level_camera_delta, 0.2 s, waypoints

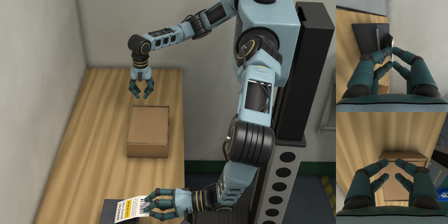R -108 911 1257, 0 100 0, 100 0 -2, 12, tips 19 -14 131, 19 14 131, -19 14 131, -19 -15 131. L -58 928 706, -98 21 4, -21 -98 1, 0, tips 19 6 130, 19 -5 130, -19 -4 131, -19 7 131. Base. Camera 1045, 0 63 78, 100 0 0

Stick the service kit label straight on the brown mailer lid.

R499500500500500502501t500500500i500500500m500500499r500500501 L506464582500500500500t500489494i500516491m500519490r500484491 B501500500
